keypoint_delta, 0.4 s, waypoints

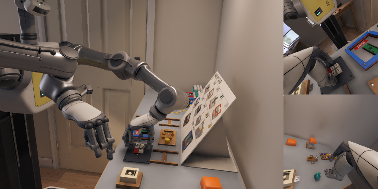R -89 317 509, 28 94 -18, 66 -32 -68, 19, tips 15 26 134, 16 76 136, 7 47 80, -11 44 71. L 2 450 780, -1 100 0, 99 1 -13, 48, tips 13 -19 135, 26 -83 135, 7 -83 136, -11 -44 71. Base. Camera 481, 1 30 95, 100 -2 0

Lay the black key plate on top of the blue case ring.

R500500500503499496497502502t500499500i500500500m500500500r500500500 L500505499497501502506501500i500501500m500500500r500500500 B500500500
